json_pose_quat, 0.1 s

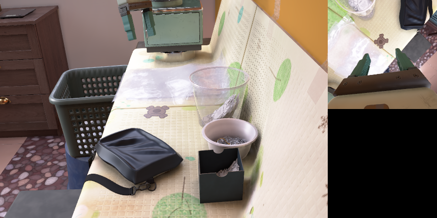R 537 -85 253, 25 17 -95, 75 -66 8, 72. Camera 1606 41 534, -89 -6 -45, -4 100 -6
{"arm": {"position": [0.537, -0.085, 0.253], "rotation": [0.024, -0.898, -0.413, -0.151], "gripper": 0.072}}

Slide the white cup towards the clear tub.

{"arm": {"position": [0.573, -0.066, 0.255], "rotation": [0.050, -0.906, -0.365, -0.210], "gripper": 0.065}}
